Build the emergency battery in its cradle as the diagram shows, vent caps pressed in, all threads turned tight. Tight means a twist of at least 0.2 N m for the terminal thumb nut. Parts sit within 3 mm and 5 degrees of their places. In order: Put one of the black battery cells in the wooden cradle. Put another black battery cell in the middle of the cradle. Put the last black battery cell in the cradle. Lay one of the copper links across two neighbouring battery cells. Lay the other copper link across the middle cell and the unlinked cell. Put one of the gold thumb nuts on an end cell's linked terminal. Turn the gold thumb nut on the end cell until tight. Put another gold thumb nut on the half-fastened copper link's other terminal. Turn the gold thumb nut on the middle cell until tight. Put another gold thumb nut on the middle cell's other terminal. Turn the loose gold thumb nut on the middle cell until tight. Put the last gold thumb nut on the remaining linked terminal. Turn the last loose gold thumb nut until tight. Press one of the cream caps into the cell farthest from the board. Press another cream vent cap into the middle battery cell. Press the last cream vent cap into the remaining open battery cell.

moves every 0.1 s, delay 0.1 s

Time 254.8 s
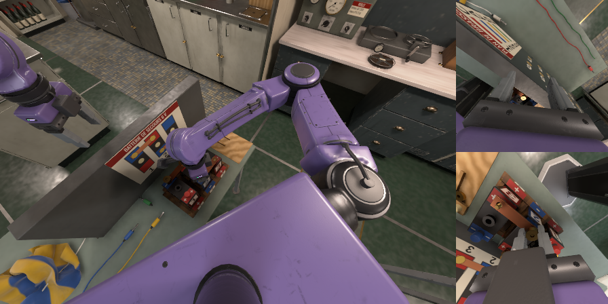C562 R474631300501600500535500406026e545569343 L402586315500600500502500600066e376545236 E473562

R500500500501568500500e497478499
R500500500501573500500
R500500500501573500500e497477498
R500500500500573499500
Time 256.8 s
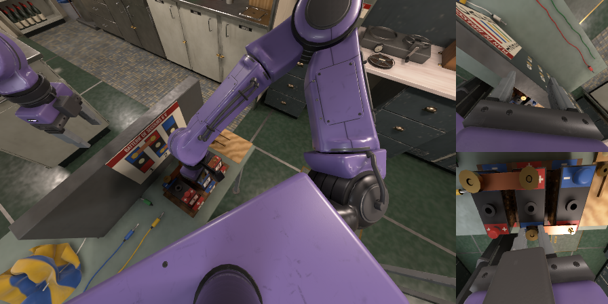C562 R474632300501600500545500589026e536530330 L402587315500600500502500600066e376545236 E473562

hold
R500500500500524500500e497491493
R500500500500549500500
R500500500501569500500e488473475
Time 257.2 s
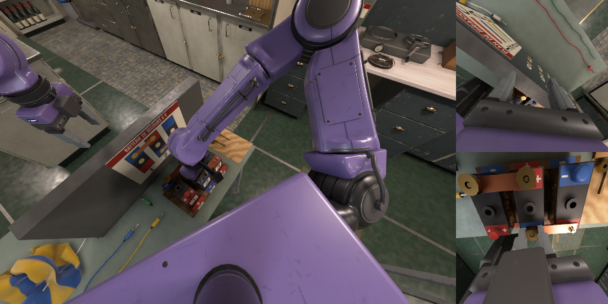C562 R474632300501600500550500586025e536529329 L402587315500600500502500600066e376545236 E473562

R500500500501571500500
R500499501501551500500
R500499501500527500500
hold
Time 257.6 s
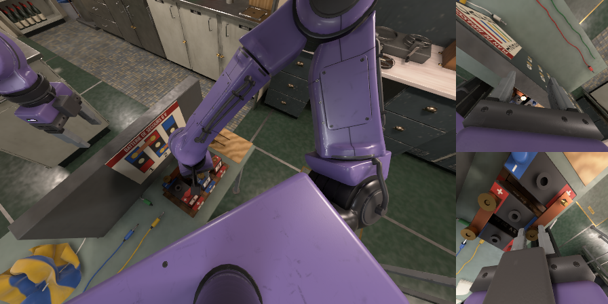C562 R474632300500600500596500527027e532520321 L402587315500600500502500600066e376545236 E473562

hold
hold
R501499500500512500500
R501499500500522500500e496493492
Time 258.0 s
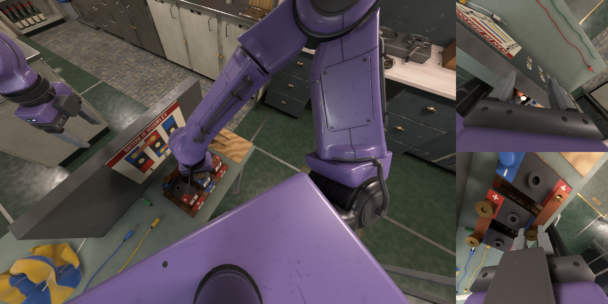C562 R474632300500600500598500519025e531519319 L402587315500600500502500600066e376545236 E473562

R501499500500522500500
hold
hold
hold
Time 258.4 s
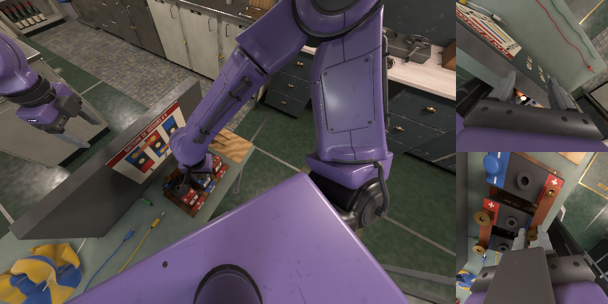C562 R474632300500600500600500499025e530517318 L402587315500600500502500600066e376545236 E473562

R501499500500502500511
hold
hold
R500500500
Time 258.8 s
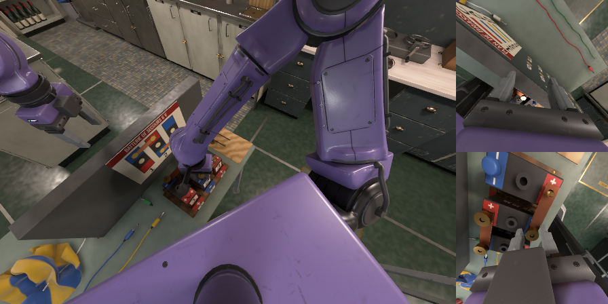C562 R474632300500600500600500497036e530517317 L402587315500600500502500600066e376545236 E473562

R500498500500499499500
R500488502500496499500
R500476505500491500500
R501469517500484501500
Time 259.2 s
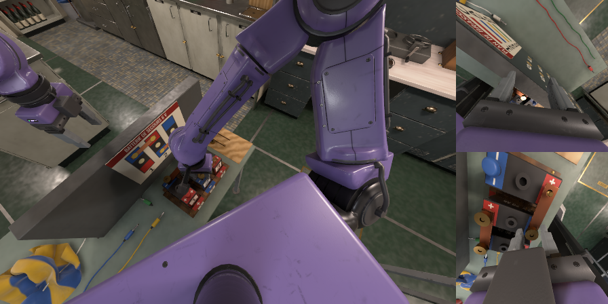C562 R474631300501600500600499499036e531517317 L402587315500600500502500600066e376545236 E473562

R503471529500477500506e535508518
R504481545500471500500e535519525
R504491555500467500500e532527529
R504500561500465500500e528531528
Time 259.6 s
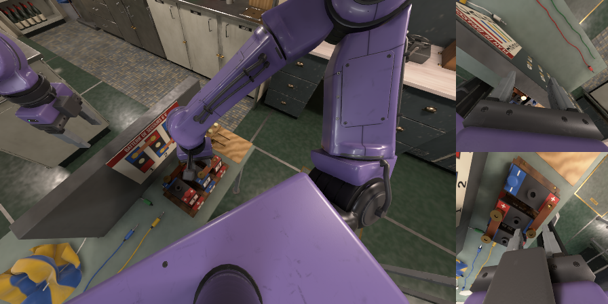C562 R474621311500600500596500528042e545521325 L402587315500600501502499600066e375545236 E473562

R505505562500464500500e523533525
R505510562501464500500e518534522
R505513561501464500500e514534520
R505519559501465500500e509536519
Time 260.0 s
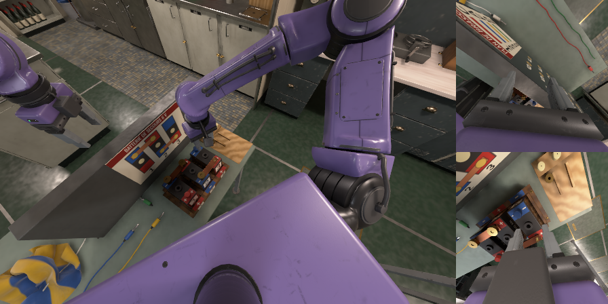C562 R476622332500600499576500565042e553533333 L402587314500600500502500600066e376545236 E473562

R504527555501465500500e505538518
R503538546501464500500
R502548536501464500500
R501555523500464500500
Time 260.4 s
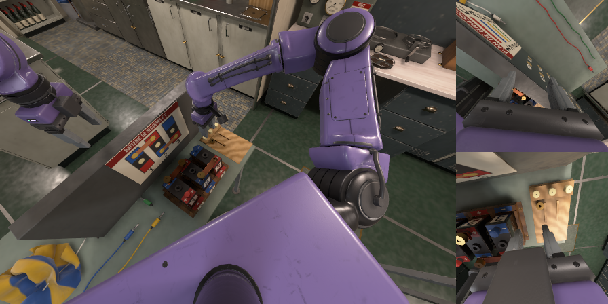C562 R478632351501600499541500591042e553546339 L402587314500600500502500600066e375545236 E473562

R501557512500467501500e493539510
R500550505501475501500e494533507
R499538501501484501500e496524504
R498521499
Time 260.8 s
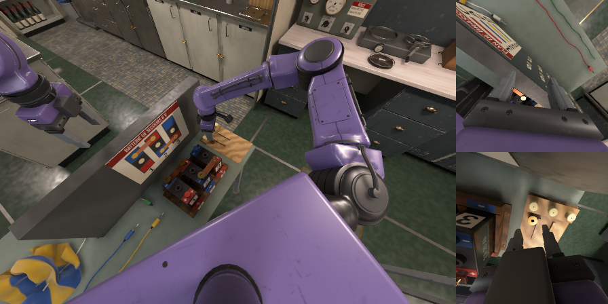C562 R478651356501600499506501600042e551558342 L402587314500600500502500600066e376545236 E473562

R499509499
hold
hold
hold
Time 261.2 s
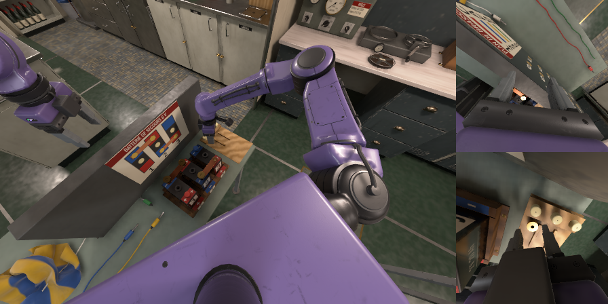C562 R478654356501600500502500600042e550559342 L402586315500600500502500600066e376545236 E473562

hold
hold
R499504500500490500500
R499507500500480500500
R499510500500473500500
